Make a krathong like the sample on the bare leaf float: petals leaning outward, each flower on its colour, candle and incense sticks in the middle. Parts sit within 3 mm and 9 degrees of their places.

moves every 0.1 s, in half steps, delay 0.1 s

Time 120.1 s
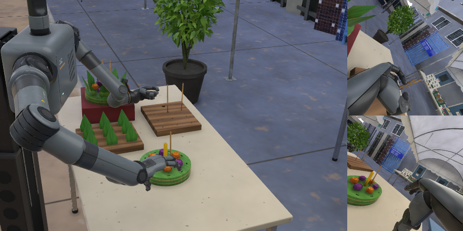C528 R493721547530586540569451554096t517487622i529606623m506607625r482607621e420631468 L487726730600497493492477403008t517471608i525436609m506456575r487460567e383656714

L503514529
L501506512
hold
L500500500
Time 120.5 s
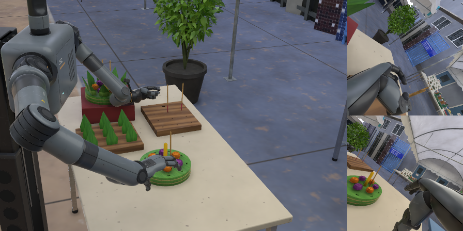C528 R493721547530586540569451554096t517487622i529606623m506607625r482607621e420631468 L488728735600498493493477403008t517471608i525436609m506456575r487460567e384658714

hold
L504500499
L513498498
L525498497500500497500
L539498497
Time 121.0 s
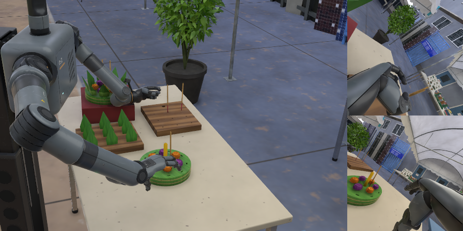C528 R493721547530586540569451554096t517487622i529606623m506607625r482607621e420631468 L490728735600498493493477403008t517471608i525436609m506456575r487460567e385659714

L544500496
L536498499
L520500498
hold
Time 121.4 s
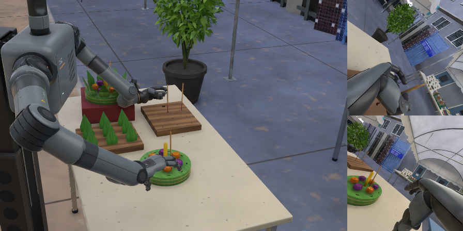C528 R493721547530586540569451554096t517487622i529606623m506607625r482607621e420631468 L498728735600497493493478403008t517471608i525436609m506456575r487460567e389663713

L500500500
hold
Lt500495500i499506500
hold
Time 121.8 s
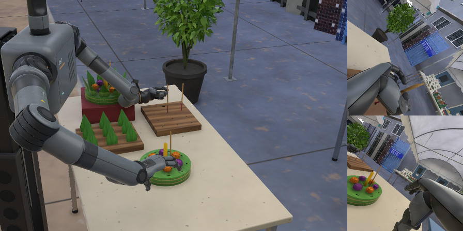C528 R493721547530586540569451554096t517487622i529606623m506607625r482607621e420631468 L499728734600497493493478403008t517471608i525436609m506456575r487460567e389663713

Li499506500
Lt500498500i499506500
Lt500498500i499506500
Lt500498499i499506499
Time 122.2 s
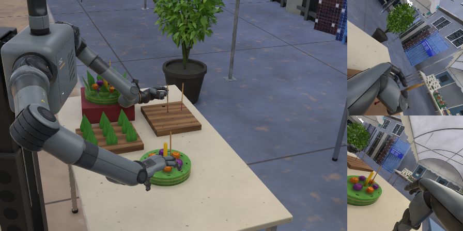C528 R493721547530586540569451554096t517487622i529606623m506607625r482607621e420631468 L499728734600497493493478403000t517466608i525445610m506456575r487460567e389663713

Lt500496499
Lt500496500
L500494500t501500500
L498482501t501498499i500504498m500500499r500500499
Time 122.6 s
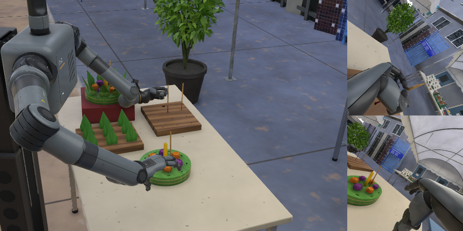C528 R493721547530586540569451554096t517487622i529606623m506607625r482607621e420631468 L499728734600497493493478403000t517464608i524448609m506456575r487460567e389662713

L498480501t501496497i500506496m500500497r500500497
L500488500t501495497
Lt501493497i500506497m500500497r500500497
Lm500500497r500500497
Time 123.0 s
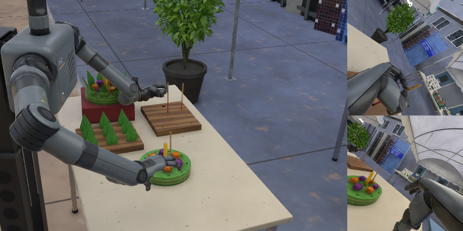C528 R493721547530586540569451554096t517487622i529606623m506607625r482607621e420631468 L498724735600497493493478403000t517465608i524449609m506456572r487460564e389660714

Lm500500497r500500497
L500494500m500500497r500500497
L499480498
L499468498m500500497r500499497
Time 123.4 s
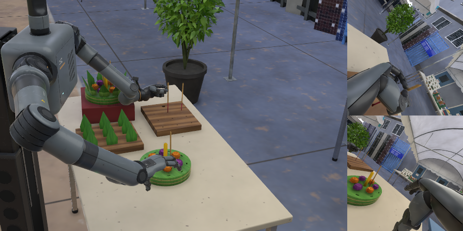C528 R493721547530586540569451554096t517487622i529606623m506607625r482607621e420631468 L498724735600497493493477403000t517464608i524449609m506456569r487460560e388658714

L497462495e500460514
L492464479
L484472450m500500497r500499498
L478478420
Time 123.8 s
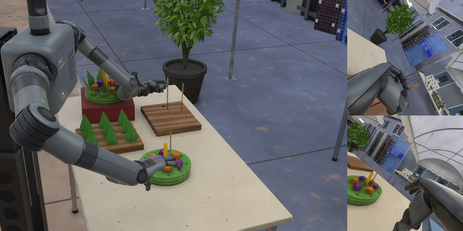C528 R493721547530586540569451554096t517487622i529606623m506607625r482607621e420631468 L497716731600497493493477403000t517464608i524449610m506456566r487459558e387651717

L473482395
L472486380
L477488372e489532488
L481490372e493544483
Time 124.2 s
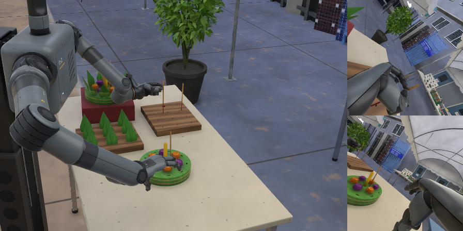C528 R493721547530586540569451554096t517487622i529606623m506607625r482607621e420631468 L491713708600498494493477403000t517464608i524449610m506456564r486458556e384654715

L486492371e494558475
L490492370e497568468
L491494372e502574462
L494494370500502500500e508580453
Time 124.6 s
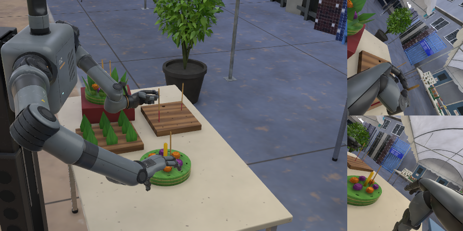C528 R493721547530586540569451554096t517487622i529606623m506607625r482607621e420631468 L488711680600497494493477403000t517464608i524449610m506456564r487458556e383668708

L499494369e514582444
L503496371e522582434
L506498372e528578424
L508498372e533572418
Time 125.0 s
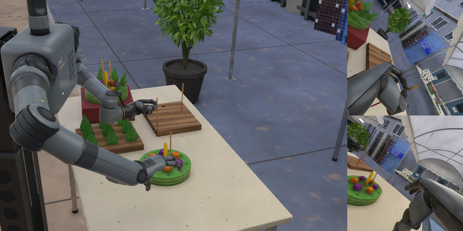C528 R493721547530586540569451554096t517487622i529606623m506607625r482607621e420631468 L487710652600498494493477403000t517464608i524449610m506456564r486458556e387686694

L513498372e539566412
L516502376501502502500e541556408
L520504381e542546407
L518508397e541534415
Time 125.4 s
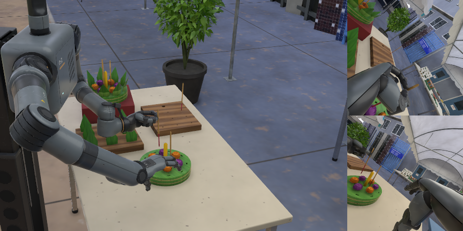C528 R493721547530586540569451554096t517487622i529606623m506607625r482607621e420631468 L490710625600498494493478403000t517464608i524449610m506456564r486458556e396699674

L514514426e531520439
L510520459
L504526485
L500526497
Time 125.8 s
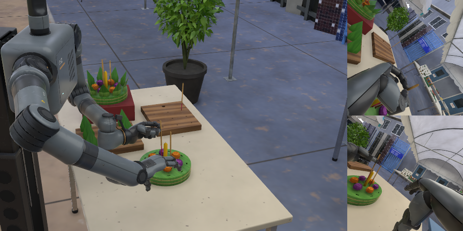C528 R493721547530586540569451554096t517487622i529606623m506607625r482607621e420631468 L493713611600498493493478403000t517464608i524449610m506456564r486458556e401702664

hold
hold
hold
L500500503501500502500
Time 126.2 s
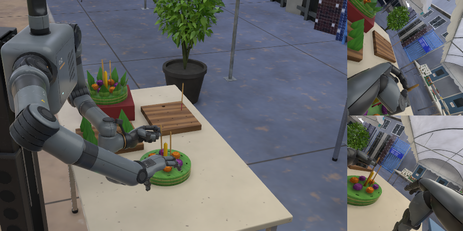C528 R493721547530586540569451554096t517487622i529606623m506607625r482607621e420631468 L493716611600498493493478403000t517464608i524449610m506456564r486458556e401702664

L498500504502500503500
L498498504502500506500
L500498503502500506500
hold
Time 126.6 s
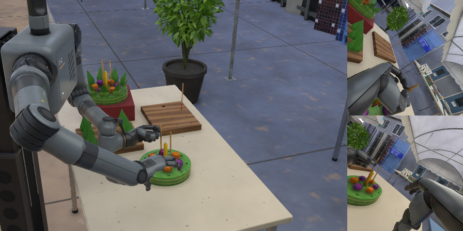C528 R493721547530586540569451554096t517487622i529606623m506607625r482607621e420631468 L493716611600502493493479402000t517464608i524449610m506456564r487458556e400702664

hold
L500500500
L500504500501500502500
L500508500
L500510500
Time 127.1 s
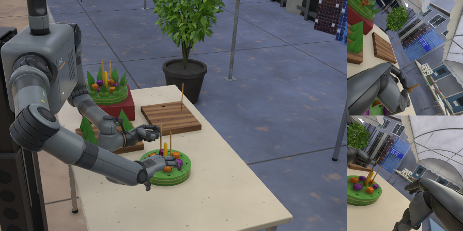C528 R493721547530586540569451554096t517487622i529606623m506607625r482607621e420631468 L493717611600503493494480402000t517464608i524449610m506456564r487458556e400702664

L500512500
L499512498
L499510498
L500510500
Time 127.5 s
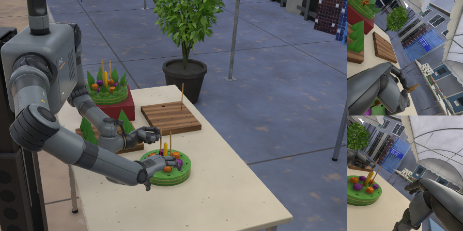C528 R493721547530586540569451554096t517487622i529606623m506607625r482607621e420631468 L493719611600503493494480402000t517464608i524449610m506456564r486458556e400702664

L500512500
L500512500
L500510500
L499510498
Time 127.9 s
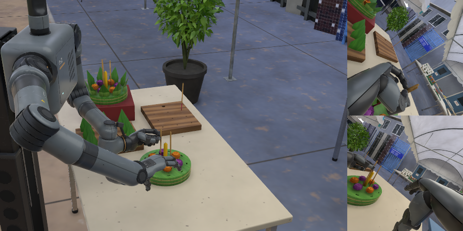C528 R493721547530586540569451554096t517487622i529606623m506607625r482607621e420631468 L493722611600503493494480402000t517464608i524449610m506456564r487458556e400702663

L499512498
L499510498
L499510498
L499512498
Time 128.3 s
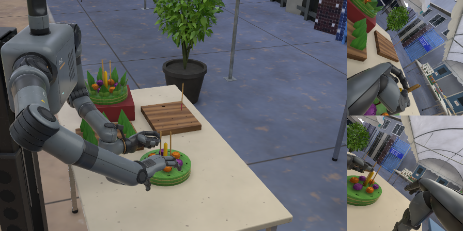C528 R493721547530586540569451554096t517487622i529606623m506607625r482607621e420631468 L493724611600503493494480402000t517464608i524449610m506456564r486458556e400702662

L499510498
hold
L500502500
hold
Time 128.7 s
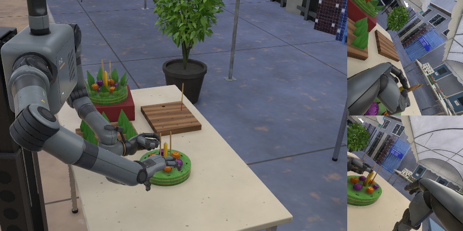C528 R493721547530586540569451554096t517487622i529606623m506607625r482607621e420631468 L492726611600503493494480402000t517464608i524449610m506456564r486458556e400702662

hold
Lt501497498i500503498
Lt499500500i500501500
Lt500501500i500499500
Lt500502500i500498500
Lt500503500i500497500
Lt500506500i501491500m500500504r500501504
Lt500507500i501489499m500501507r500501505
Lt501504499m500500508r500500506
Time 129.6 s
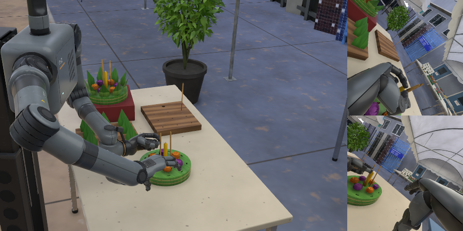C528 R493721547530586540569451554096t517487622i529606623m506607625r482607621e420631468 L492726611600503493494480402002t517469608i525443610m506456566r487459558e400702662

Lt501501500m500500506r500501506
Li500499500m500499504r500501505
L493494500m500500503e503498508
L484486501r500500502
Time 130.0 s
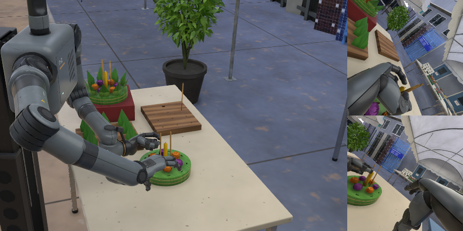C528 R493721547530586540569451554096t517487622i529606623m506607625r482607621e420631468 L492726611600503493494480402008t517471608i525437609m506456573r487460565e400702662

L477480506m500500501
L476476514
L482472534i500499500
L494474565500500500500
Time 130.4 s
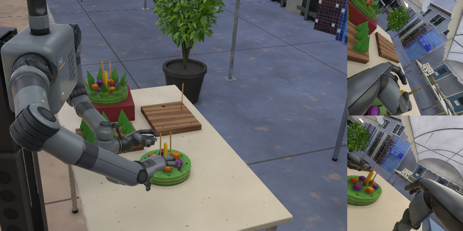C528 R493721547530586540569451554096t517487622i529606623m506607625r482607621e420631468 L488721613600503493494480402008t517471608i525437609m506456575r487460567e396701667

L506476593e481472577
L512478611t500501500e482460586
L514480622e479452588
L517484625497500500500e479446585
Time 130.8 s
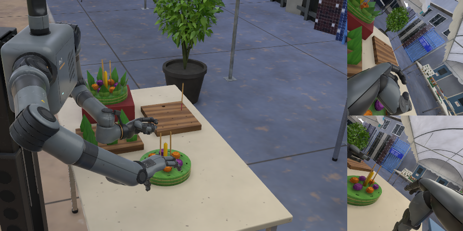C528 R493721547530586540569451554096t517487622i529606623m506607625r482607621e420631468 L489716634600504493493479402009t517471608i526436609m506456575r487460567e392693686

L517488622e482440579
L517492622499498498500e485436569
L518498624e487434562
L519502626e490434556
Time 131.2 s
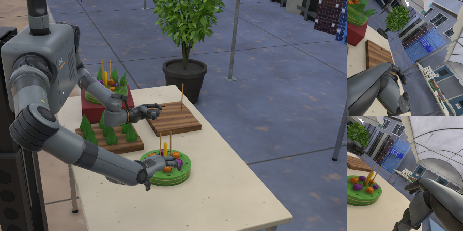C528 R493721547530586540569451554096t517487622i529606623m506607625r482607621e420631468 L493714660600502493493478403009t517472608i526436609m506456575r487460567e388679701

L518506624e493436549
L518508624497498500500e495440542
L518510624e498446533
L519514621e501454526
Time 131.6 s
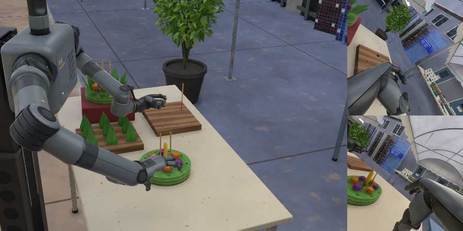C528 R493721547530586540569451554096t517487622i529606623m506607625r482607621e420631468 L498715687600502493494477403009t517472608i526436609m506456575r487460567e387666711

L519518621e507462520
L519522621498500501500e509474513
L519526621e511482509
L519528621e515496504
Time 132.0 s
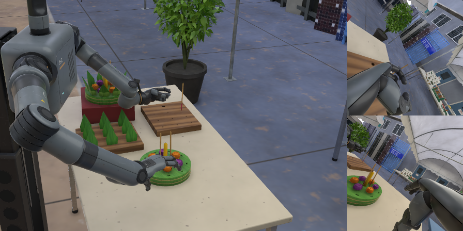C528 R493721547530586540569451554096t517487622i529606623m506607625r482607621e420631468 L502719714600502493493476403009t517472608i526436609m506456575r487460567e389660714

L519530614500498500500e519506499
L515532599
L512528577
L507520549
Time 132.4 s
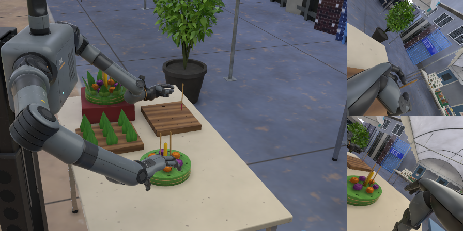C528 R493721547530586540569451554096t517487622i529606623m506607625r482607621e420631468 L506725737600501493493476403009t517472608i526436609m506456575r487460567e393663713

L504512527
L501504509
L498502501498500501500
hold
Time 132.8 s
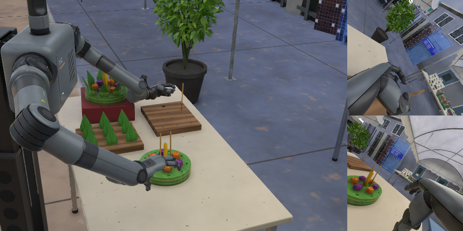C528 R493721547530586540569451554096t517487622i529606623m506607625r482607621e420631468 L507727742600501493494476403009t517472608i526436609m506456575r487460567e394664712

hold
L509500499
L519500496
L535500495502498499500
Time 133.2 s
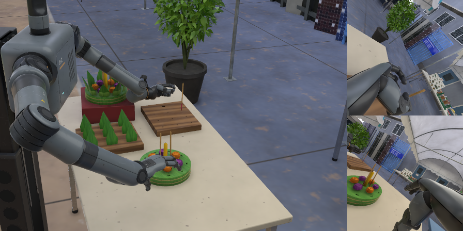C528 R493721547530586540569451554096t517487622i529606623m506607625r482607621e420631468 L508727742600501493494475403009t517472608i526436609m506456575r487460567e395664712

L545500495
L539500497500500500500
L525500497
L512500499
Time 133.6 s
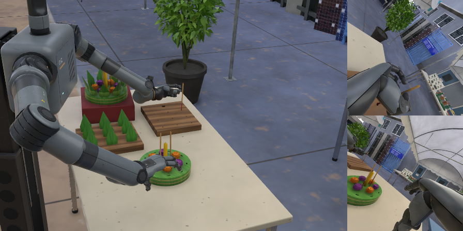C528 R493721547530586540569451554096t517487622i529606623m506607625r482607621e420631468 L517728741600501494494476403009t517472608i526436609m506456575r487460567e400668710

hold
hold
Lt500497500i500503500
Lt500495500i500505500
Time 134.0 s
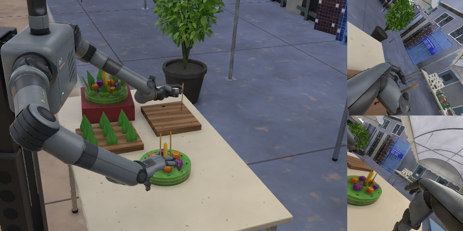C528 R493721547530586540569451554096t517487622i529606623m506607625r482607621e420631468 L517728741600501494494476403009t517471608i525436609m506456575r487460567e401668710

hold
Li500505500
Lt500498500i500505500
Li500505500
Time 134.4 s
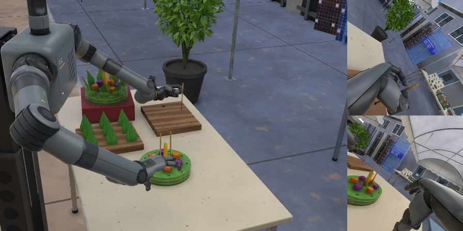C528 R493721547530586540569451554096t517487622i529606623m506607625r482607621e420631468 L517728741600501494494476403001t517467608i525443609m506456575r487460567e401668710

Lt500497500i500505500
Lt500496500i500505500
Lt500496500
Lt500495500
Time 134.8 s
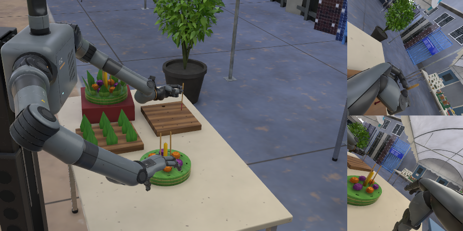C528 R493721547530586540569451554096t517487622i529606623m506607625r482607621e420631468 L517728741600501494494476403000t517464608i524448609m506456575r487460567e401668710

Lt500499499i500502499
Lt501497497i500504497m500500498r500500498
Lt501495496i500506496m500500497r500500497
Lm500500497
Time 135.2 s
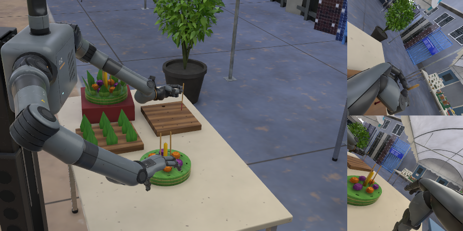C528 R493721547530586540569451554096t517487622i529606623m506607625r482607621e420631468 L517728741600501494494476403000t517464608i524448609m506456573r487459565e401668710

L500498500t501493497i499506497m500500497r500500497
L500488500m500500497r500500497
L498478501m500500497
L498484501m500500497r500500497
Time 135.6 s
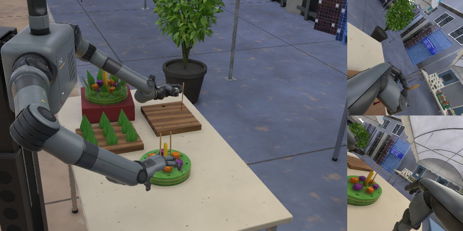C528 R493721547530586540569451554096t517487622i529606623m506607625r482607621e420631468 L517725742600501494494476403000t517464608i524448609m506456569r487459562e400666711

hold
L502498499m500500497r500500497
hold
L500496500m500500497r500499498
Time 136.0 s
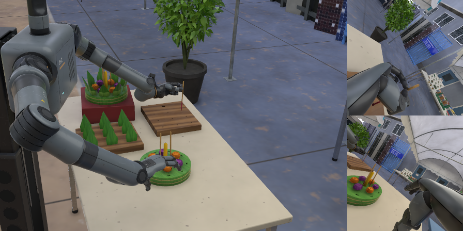C528 R493721547530586540569451554096t517487622i529606623m506607625r482607621e420631468 L517725741600501494494476403000t517464608i524448609m506456566r487459558e400666711

L500486500
L500472500
L502464496m500499499r500499499
L504462488e499468516
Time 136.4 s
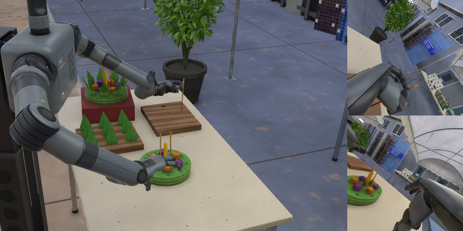C528 R493721547530586540569451554096t517487622i529606623m506607625r482607621e420631468 L517720741600501494494476403000t517464608i524448609m506456564r487458557e399662713

L507468461500502500500e501474512
L508476431500506500500e499486506
L507484402502510499500e496498501
L506486386502516499500
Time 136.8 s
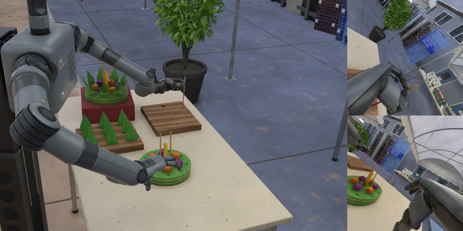C528 R493721547530586540569451554096t517487622i529606623m506607625r482607621e420631468 L519714727599501490490476403000t517464608i524448609m506455564r486458557e399658715

L502488377500522497500
L499488376500524497500
L493490375500526497500
L491492375500526497500e499506498
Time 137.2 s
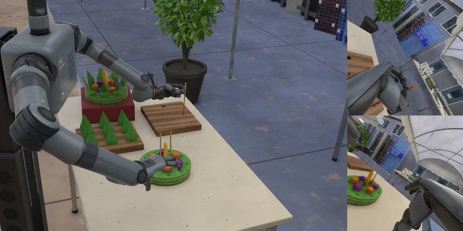C528 R493721547530586540569451554096t517487622i529606623m506607625r482607621e420631468 L518712700596500473474477406000t517464608i524448609m506455564r486458557e397660714

L486494375499526498500
L485492377499526498500
L480494377502526499500
L477494377502526499500
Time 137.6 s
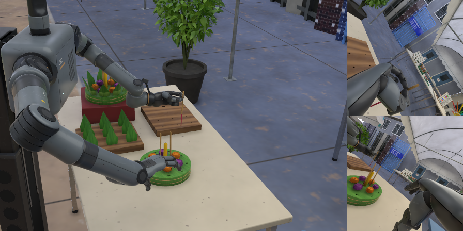C528 R493721547530586540569451554096t517487622i529606623m506607625r482607621e420631468 L514710672590500456457477413000t517464608i524448609m506455564r486458557e397663713

L473498377500526497500
L470498380500526497500
L465498380499526498500e506526484
L464500382499524498500e507528483
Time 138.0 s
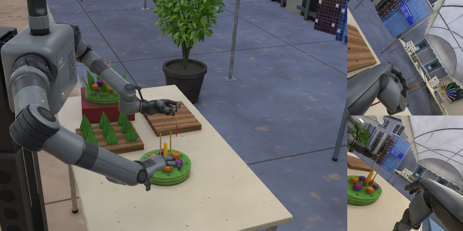C528 R493721547530586540569451554096t517487622i529606623m506607625r482607621e420631468 L507710645580499440441478422000t517464608i524448609m506455564r486458557e397670709

L461502388499520498500
L461506398500514500500
L467510421500508500500
L476518448502504499500
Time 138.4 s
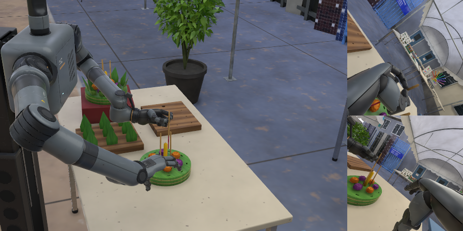C528 R493721547530586540569451554096t517487622i529606623m506607625r482607621e420631468 L499711624573498432433478429000t517464608i524448609m506455564r486458557e397678703

L487526478
L495528493500502500500
L500518500
hold
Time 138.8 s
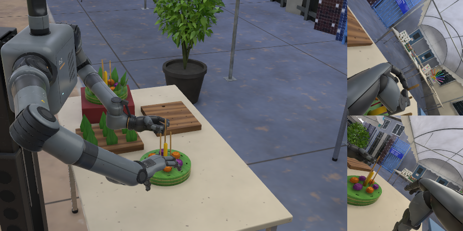C528 R493721547530586540569451554096t517487622i529606623m506607625r482607621e420631468 L497716620573498431432479429000t517464608i524448609m506455564r486458557e396681700

hold
hold
R496488501
R490474502500502500500
R476452504500506500500 L498500501
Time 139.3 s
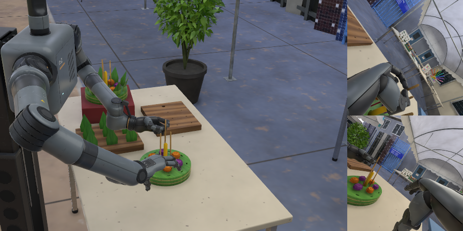C528 R492719547530586540569451554096t517487622i529606623m506607625r482607621e418630467 L497716620573498431432479429000t517464608i524448609m506455564r486458557e397681700

R467440506500510500500
R471452503500510500500
R479472505502506499500
R486484508503504500500e471506493
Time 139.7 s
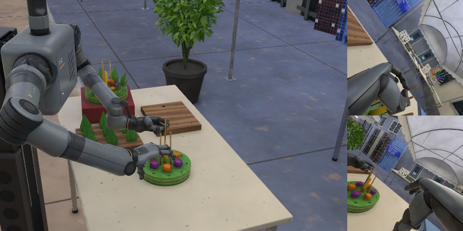C528 R487709548533587538572451549096t517487622i529606623m506607625r482607621e409625465 L497716621572498431432479429000t517464608i524448609m506455564r486458557e396681700

R488484504502504499500e455522492
R485484503500504500500e447526491
R482486505500504500500e449534494
R480504507502506499500e442560497
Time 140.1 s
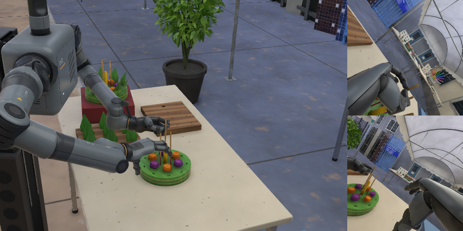C528 R484705549534586538574451547096t517487622i529606623m506607625r482607621e399631464 L497716621573498431432479429000t517464608i524448609m506455564r486458557e396681701

R481526501502508499500
R487546495500512500500
R491566497500514500500
R494562499500510500500
